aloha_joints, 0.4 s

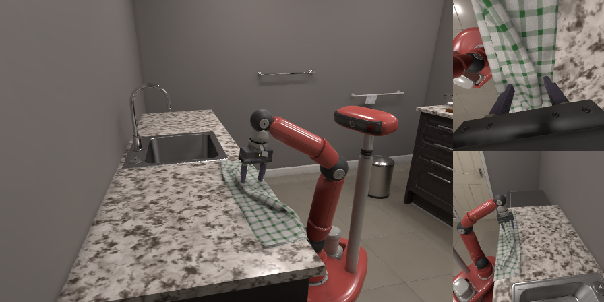R joints 92 -15 42 72 6 112 -105, 296 -163 972, 2 -16 -99, 83 -54 10, 61. Torso joints 183. Camera 1134 317 1415, -77 -54 -33, -57 82 -3
[1.611, -0.268, 0.726, 1.258, 0.102, 1.948, -1.835, 0.55, 0.183]

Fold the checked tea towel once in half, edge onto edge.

[1.620, -0.260, 0.662, 1.267, 0.085, 1.931, -1.854, 0.52, 0.183]
